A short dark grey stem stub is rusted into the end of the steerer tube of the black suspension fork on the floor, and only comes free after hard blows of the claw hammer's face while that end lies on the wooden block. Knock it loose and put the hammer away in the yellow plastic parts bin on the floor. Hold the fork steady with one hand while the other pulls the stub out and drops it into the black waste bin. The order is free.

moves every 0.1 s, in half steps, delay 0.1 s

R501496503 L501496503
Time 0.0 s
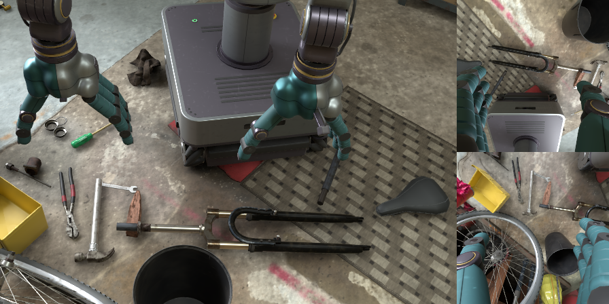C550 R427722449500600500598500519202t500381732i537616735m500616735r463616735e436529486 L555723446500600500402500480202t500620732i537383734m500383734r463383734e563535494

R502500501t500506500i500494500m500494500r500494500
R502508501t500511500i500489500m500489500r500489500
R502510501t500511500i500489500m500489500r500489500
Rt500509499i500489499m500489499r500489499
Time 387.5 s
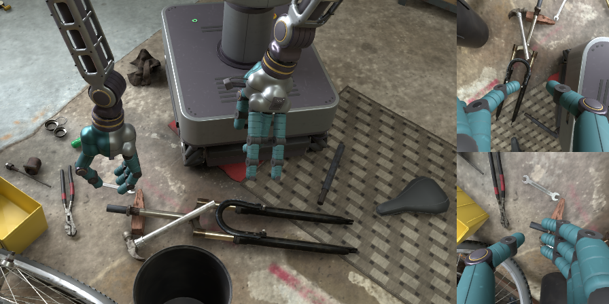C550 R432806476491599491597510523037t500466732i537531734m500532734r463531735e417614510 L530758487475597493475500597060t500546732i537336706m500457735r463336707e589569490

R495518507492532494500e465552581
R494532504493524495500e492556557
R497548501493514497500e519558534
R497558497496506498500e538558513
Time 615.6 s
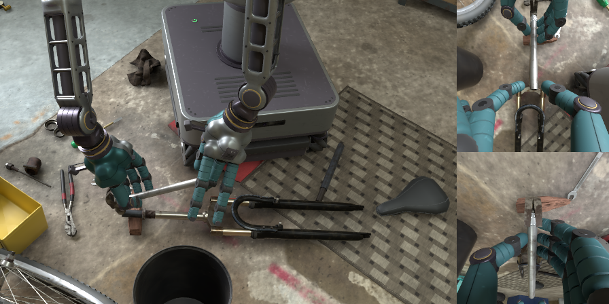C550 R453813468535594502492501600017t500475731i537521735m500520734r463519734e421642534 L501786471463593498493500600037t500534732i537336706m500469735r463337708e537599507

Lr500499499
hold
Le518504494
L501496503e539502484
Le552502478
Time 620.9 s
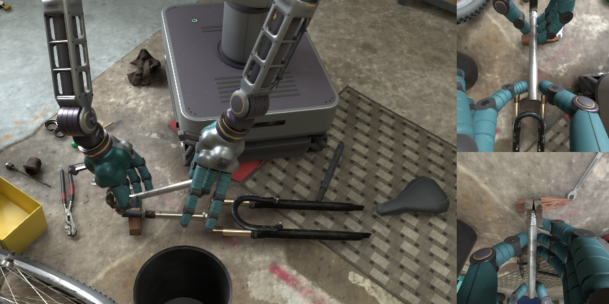C550 R453813468535594502492501600017t500475731i537521735m500520734r463519734e421642534 L497796472463593498493500600025t500529731i537345714m500475734r463346715e561613505

Lt500495500i500497497m500505500
Lt500499500m500502499
L500496500t500493497i500502502m500513495r500495496
Lt500486494i500506505m500523490r500501500
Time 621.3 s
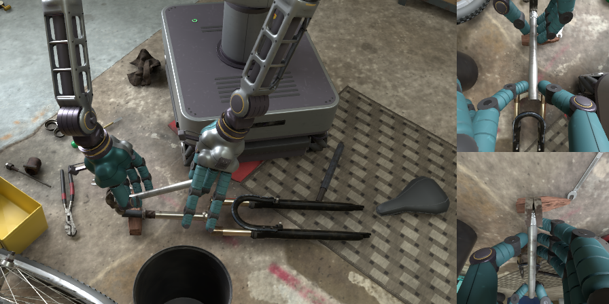C550 R453813468535594502492501600017t500475731i537521735m500520734r463519734e421642534 L497796472463593498493500600020t500526732i537338709m500478735r463343713e561613505

Lt500481492i500510508m500529487r500506505
Lt500482493i500512509r500510508
Li500509507r500508505
Li500504503r500506504
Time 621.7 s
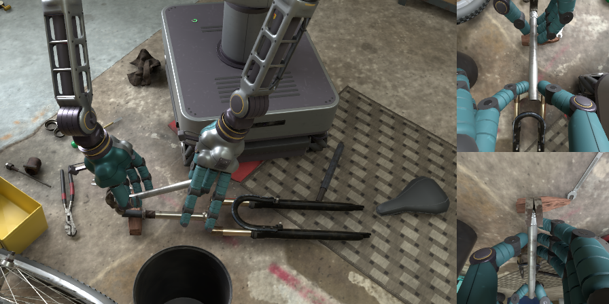C550 R453813468535594502492501600017t500475731i537521735m500520734r463519734e421642534 L497796471463593498493500600016t500524731i537352720m500480734r463350718e561613505

Li500501500r500505503
Li500501500r500509505
hold
Li500506504r500508505
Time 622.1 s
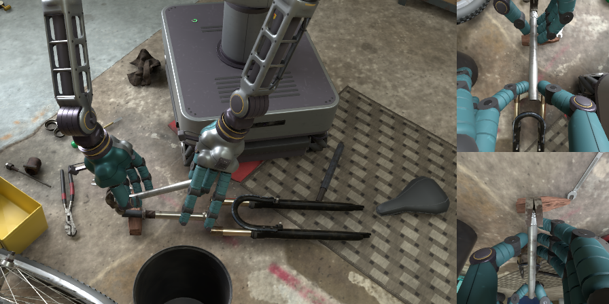C550 R453813468535594502492501600017t500475731i537521735m500520734r463519734e421642534 L497796471463593498493500600016t500524731i537358724m500480734r463358724e561613505

Li500508505r500508504
L502494501
Li500502501
Li500501500r500505502
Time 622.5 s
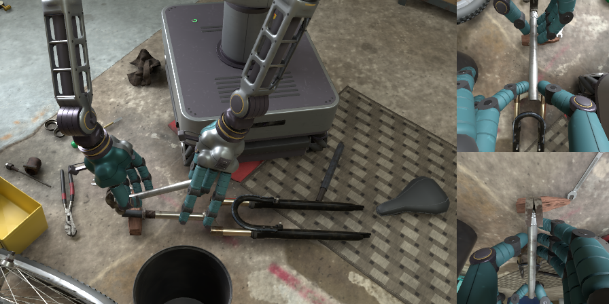C550 R453813468535594502492501600017t500475731i537521735m500520734r463519734e421642534 L497796471463593498493500600016t500524731i537365728m500480734r463370730e561613505

Ri500489496
Li500502501r500505502
Rt500517493i500490496m500492497r500490496 Li500504502
Rt500508497i500495498m500496499r500496498
Rt500499500i500501500m500501500r500501500
Rt500499500 Li500503501
Rt500498500i500502500m500502500r500501500
Rt500498500i500502500m500502500r500502500
Rt500496500i500504500m500504500r500504500 Li500503501
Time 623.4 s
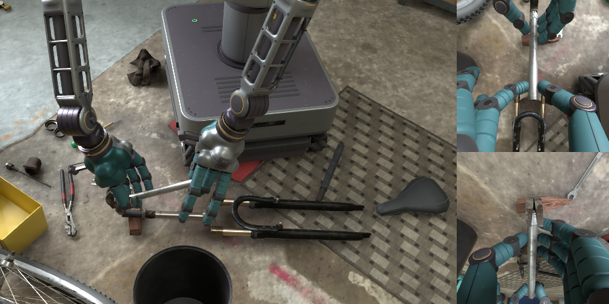C550 R453813468535594502492501600021t500473732i537523735m500522735r463521735e421642534 L497796471463593498493500600016t500524731i537372731m500480734r463375732e561613505

Rt500492500i500508500m500508500r500511500
Rt500495500i500507499r500509500 Li500503501
Rr500506500
R502496501
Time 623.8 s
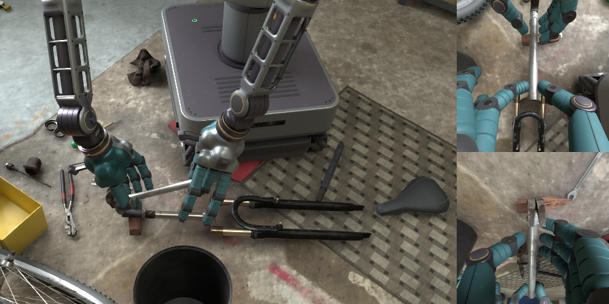C550 R453812467535594502492501600033t500467732i537530735m500529735r463529735e421642534 L497796471463593498493500600016t500524731i537375732m500480734r463375732e561613505

R508492501
R520488504501502498500t500501500i500499500m500498500r500499500
R517488505t500507500i500493500m500492500r500493500
R511492505t500511500i500488500m500489500r500488500
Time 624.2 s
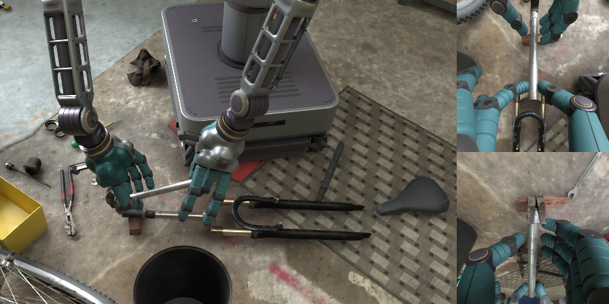C550 R455812468535593502492501600035t500467732i537531734m500530735r463531735e420641534 L497796471463593498493500600016t500524731i537375732m500480734r463375732e561613505

Rt500510500m500494500
Rt500505500i500495500m500495500r500494500
Rt500501499i500500499m500498499r500500499
Rt500507497i500497498m500495498r500498498
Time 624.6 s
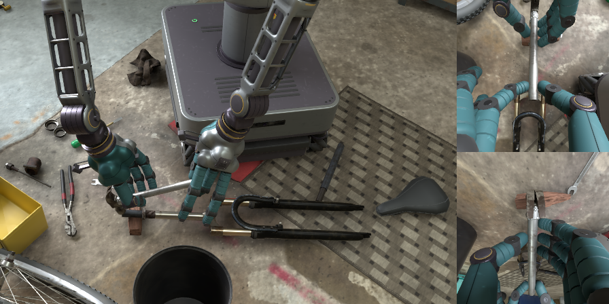C550 R456811468536593502493501600020t500474733i537522735m500522735r463521735e420641534 L497796471463593498493500600016t500524731i537375732m500480734r463375732e561613505

Rt500512495i500494497m500493497r500495497
Rt500513495i500494498
Rt500513495i500494498r500494498
R500494500t500513495i500493498m500493497
hold
Rt500514495
hold
R500492500499500502500
R498488499498500504500
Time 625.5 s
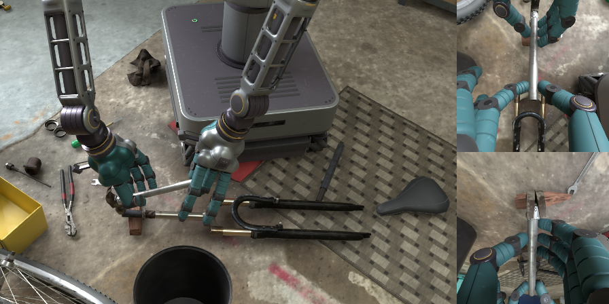C550 R456811468536593502493500600017t500476731i537522734m500521734r463520734e420641534 L497796471463593498493500600016t500524731i537375732m500480734r463375732e561612505

R498480499498500510500
R494466500499500517500
R494454498499500523500e471416434
R496450500499500528500e490398403 L501496503
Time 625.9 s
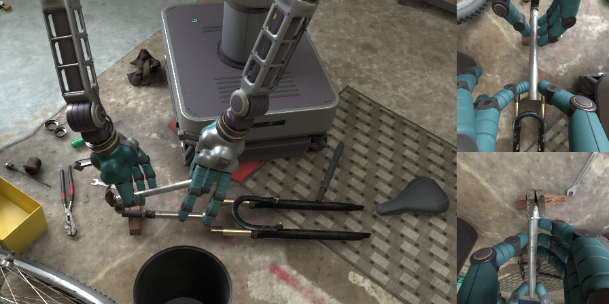C550 R456809468530596501493501600017t500476731i537522734m500521734r463521734e416636531 L497796471463593498493500600016t500524731i537375732m500480734r463375732e561612505

R497448501499498528500e515398389
R499448502502498527500e531414403
R500444500502498527500t500512495e530436426
R502448501503500525500
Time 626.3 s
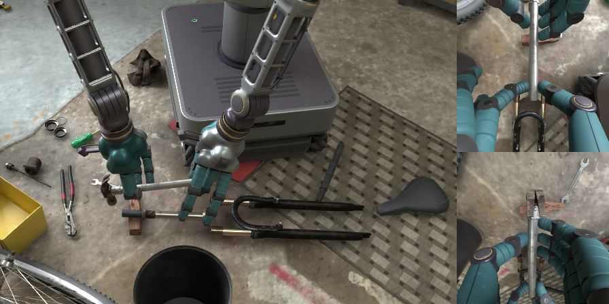C550 R454801468511599499493502600017t500476731i537522734m500521734r463521734e417615511 L497796472462593498493500600016t500524731i537375732m500480734r463375732e561612504

R504456500502500522500
R504472500502500516500t500506498i500497499m500496499r500497499
Rt500500501i500501500m500499500r500499500 L502498501
R499492502t500499500m500501500r500501500
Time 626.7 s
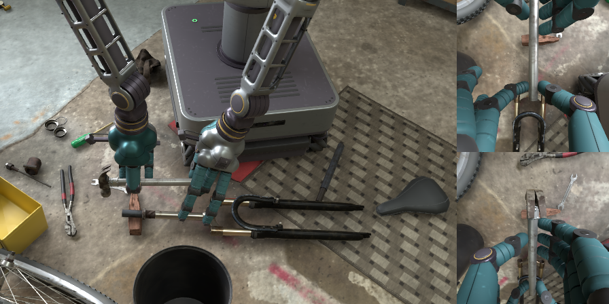C550 R454794468496600499493501600018t500476732i537522734m500521734r463521734e421607503 L497796472463593498493500600016t500524731i537375732m500481734r463375732e561612504

Rt500499500i500502500m500502500r500502500
Rt500494500i500506500m500507500r500507500
Rt500492500i500508500m500509500r500509500
R502496501499500502500t500493500
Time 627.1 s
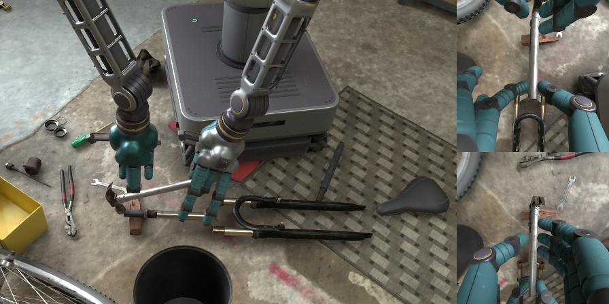C550 R454794468495600499493500600021t500474732i537524734m500524735r463523734e421607503 L497796472463593498493500600015t500524731i537375732m500480734r463375732e561613505

hold
hold
Rt500499500
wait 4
R499498502
hold
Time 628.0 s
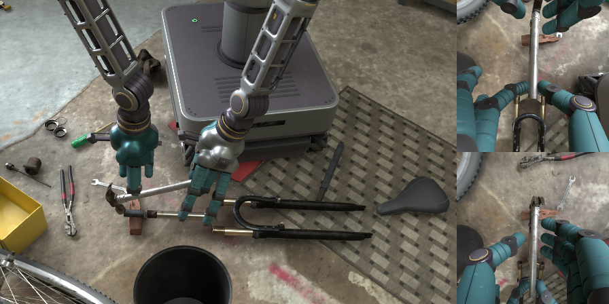C550 R454794468495600499493500600036t500467732i537531734m500531735r463530734e421607502 L497796472463593498493500600015t500524731i537375732m500480734r463375732e561613505

R501498503
hold
hold
hold
R498508504495502491500
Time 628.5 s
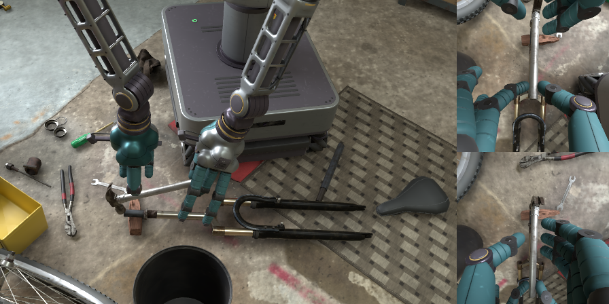C550 R454794468495600499493500600036t500467732i537531734m500531735r463530734e421607503 L497796472463593498493500600015t500524731i537375732m500480734r463375732e561613505

R499522508490502481500
R495536513487504473500
R499538513484504472500
R499532513486504475500
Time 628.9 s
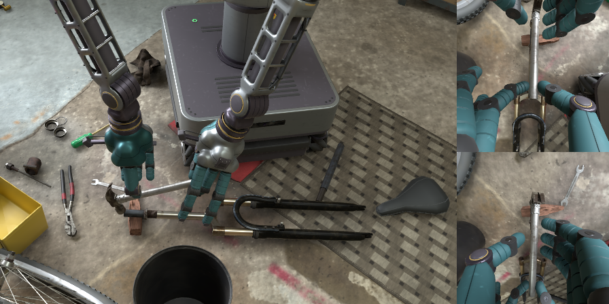C550 R455800469507600494496507600036t500467732i537531734m500531735r463530734e417611508 L497796472463593498493500600015t500524731i537375732m500480734r463375732e561613505

R499522508490504481500e490528529
R500516500492502484500e484536545
R500516504493502486500e470552574 L502494501
R499518502495502487500e469568597
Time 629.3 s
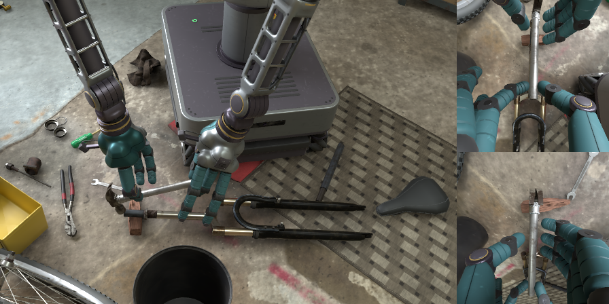C550 R455805470520597487499513599036t500467732i537531734m500531735r463531734e413617516 L497796472463593498493500600015t500524731i537375732m500480734r463375732e561613505

R502520501495502485500e480580606
R503520499496502483500e495586608
R502518501496502483500e507582594
R502518501496502483500e519570570
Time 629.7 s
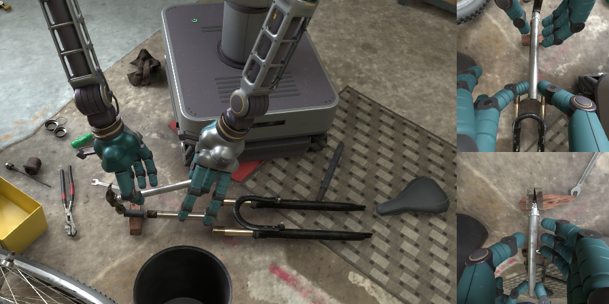C550 R456810470531594487501514599036t500467732i537531734m500531735r463531734e409631535 L497796471463593498493500600015t500524731i537375732m500480734r463375732e561612505

R502512501496502488500e520548545
hold
hold
hold
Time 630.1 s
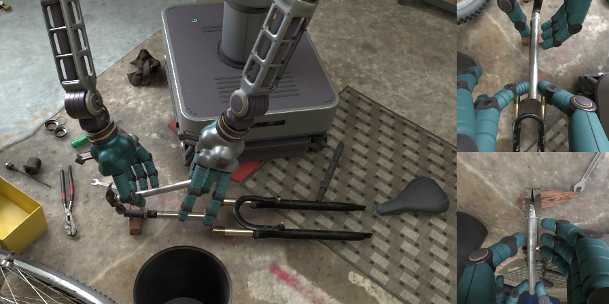C550 R456812470537592486502514599036t500467732i537531734m500531735r463531734e412640545 L497796471463593498493500600015t500524731i537375732m500480734r463375732e561612505

Rt500506500i500495500m500494500r500495500
Rt500511500i500489500m500489500r500489500
R500496500t500503499i500499500m500499500r500499500
Rt500509497i500496499m500496499r500496499
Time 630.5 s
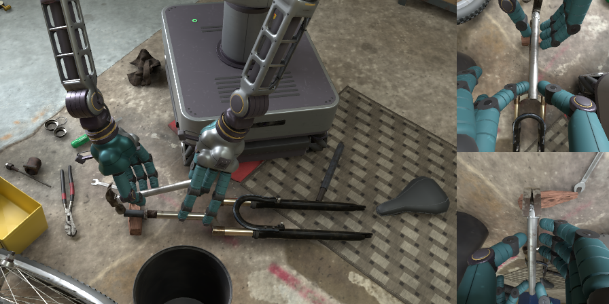C550 R456812470537592485502515599023t500473732i537524735m500524735r463524734e411640545 L497796472463593498493500600015t500524731i537375732m500480734r463375732e561613505

Rt500513495i500495498m500495498r500495498
Rt500518493i500491497m500490497r500491497
Ri500492497
Rt500515494i500491497m500492497r500493498
hold
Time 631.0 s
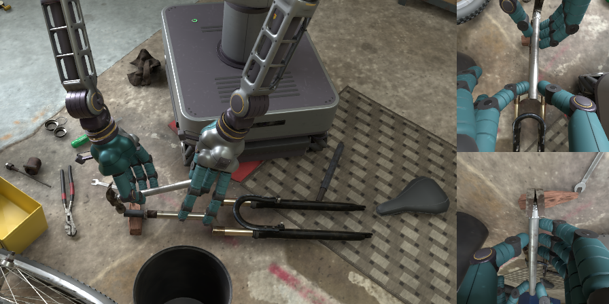C550 R456812470537592485502515599017t500477730i537523734m500523734r463522733e411640545 L497796472463593498493500600015t500524731i537375732m500481734r463375732e561612505

hold
Lt500491497m500514495
Lt500501500m500501500
Lm500499500
Lt500502500m500499500
Lm500498499
Lt500502499m500498499
Lt500503499m500496499
Lt500503499m500497500
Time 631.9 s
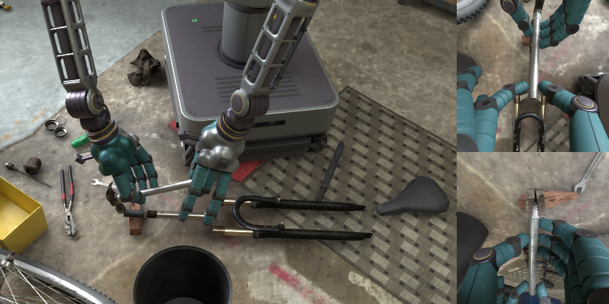C550 R456812470537592485503515599017t500477730i537523734m500523734r463522733e411640545 L497796471463593498493500600022t500528731i537375732m500477734r463375732e561612505

Lt500502500
Li500487493m500498501r500487493
R500492500502498501500 Lt500500501i500475486m500498501r500478488
R501490498503498503500 L501496503498500499500i500473484m500498501r500478487
R502486496507494505500 L503496503i500475483m500498500r500479486
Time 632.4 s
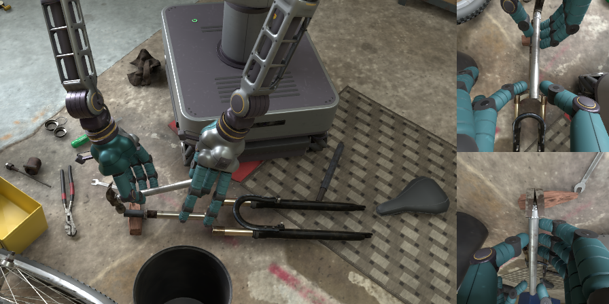C550 R456812470537592486502515599017t500477730i537523734m500523734r463522734e411640545 L497796471463593498493500600028t500530731i537364727m500474734r463365727e561612505

R504486495513492505500 L505496504496498500500i500484488r500483487
R502486490517490507500 L507498503494498500500i500489492m500499500r500487490
R504490491519488506500 L507498505494498500500r500491494
R503492493514490503500 L505498504496498500500i500498498r500495496
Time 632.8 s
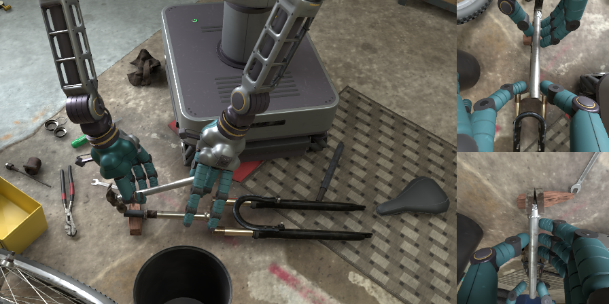C550 R457811469535594494497507600017t500477730i537524734m500523734r463522733e414638537 L498796472463593495492503600029t500530732i537338709m500472734r463342711e564612504

R503492497508496501500 L503496503r500497498
Li500498498
Li500495495r500499499
L500496500t500495500i500495496m500505500
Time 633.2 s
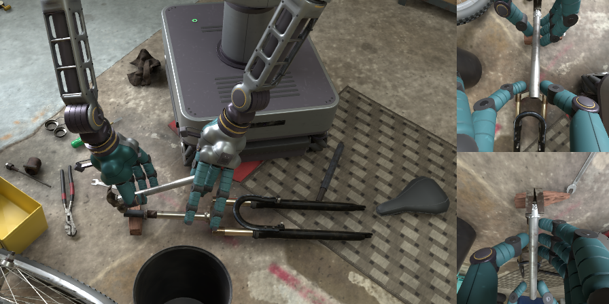C550 R457811469534594502493500600017t500477730i537523734m500523734r463522733e419638532 L498796472463593492491505600029t500530732i537340711m500472734r463336707e567612503

hold
Lm500505500
R500494500 Lt500501500m500505500
Lm500505500
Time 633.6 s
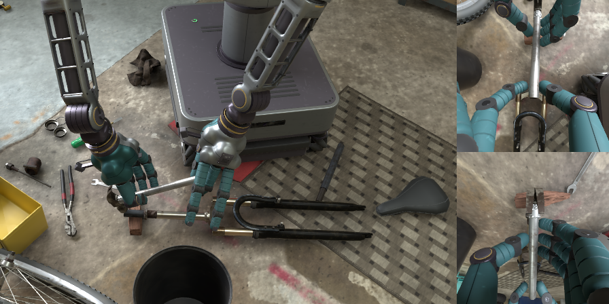C550 R457811468534594502493500600017t500477730i537524734m500523734r463522733e419638532 L498796472463593493491505600021t500526732i537336707m500477734r463336707e567612503

Lm500505500
L502496501m500505500
Lm500505500
Lm500505500
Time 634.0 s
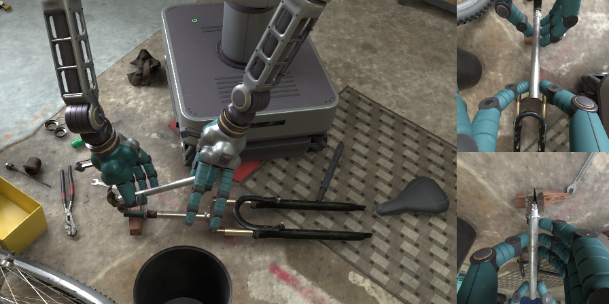C550 R457811468534594502493500600017t500477730i537523734m500523734r463522733e419638532 L498796472463593493491504600018t500528732i537336707m500482735r463336707e567612503

Lt500497499i500501500m500504498
Lt500491497i500505504m500512495r500508507
Lt500488496i500510508m500515493r500510508
Li500510508r500510508
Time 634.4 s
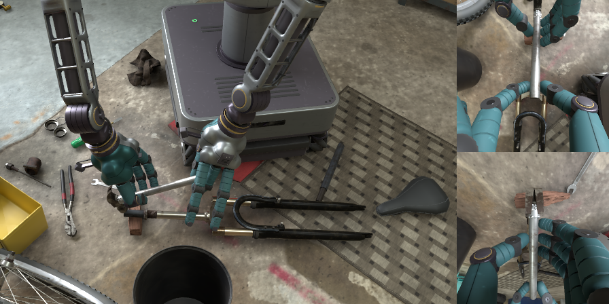C550 R457811468534594502493500600017t500477730i537523734m500523734r463522733e419638532 L498796472463593493491504600014t500528732i537338708m500485734r463337708e567612503

Lt500489496i500510508m500516493r500510508
Li500510507r500510507
Lt500489496i500511507m500517493r500511507
Li500511507r500511507
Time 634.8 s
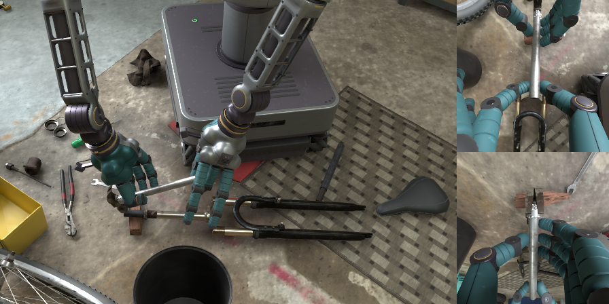C550 R457811468534594502493500600017t500477730i537523734m500523734r463522733e419638532 L498796472463593493491504600012t500526731i537350717m500486734r463350718e567612503

Lt500492498i500506504m500513495r500506504
Lt500497499i500498499m500504498r500498499
Lt500501500i500493496m500499500r500493496
Lt500501500m500499500
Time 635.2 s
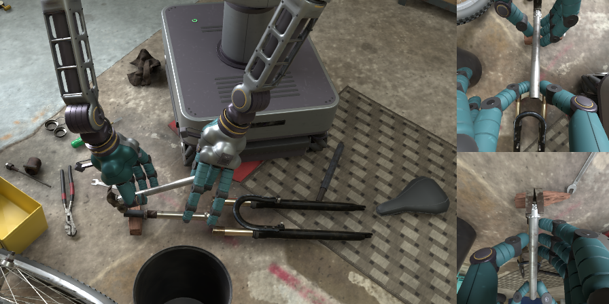C550 R457811468534594502493500600017t500477730i537523734m500523734r463522733e419638532 L498796472463593493491504600013t500526731i537359723m500485734r463359724e567612503

Lt500502500m500499500
Lt500502500m500498500
Lt500506500i500497497m500493500r500497498
Lt500506500i500490493m500489500r500491493
Ri500490497m500492498r500493498 Lt500504500i500488490m500491500r500488490
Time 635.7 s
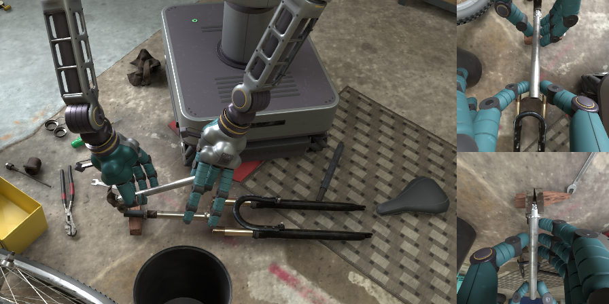C550 R457811468534594502493500600017t500477730i537523734m500523734r463522733e419638532 L498796472463593493491505600020t500530732i537352719m500481734r463352720e567612503

Lt500501500i500489491r500488490
Lt500498500i500495495r500491493
L499492502t500497500i500496497
L497488501t500498500i500492492m500503500r500497498
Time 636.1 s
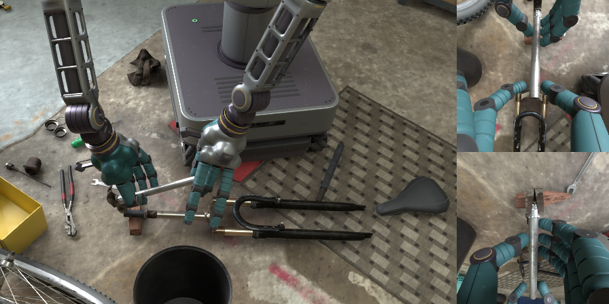C550 R457811468534594502493500600017t500477730i537523734m500523734r463522734e419638532 L498796472463593493491505600032t500533732i537344714m500473735r463338709e567612503

L497488501t500496500i500492493m500505500
Lt500496500
Lt500496500m500505500
Lt500496500m500505500
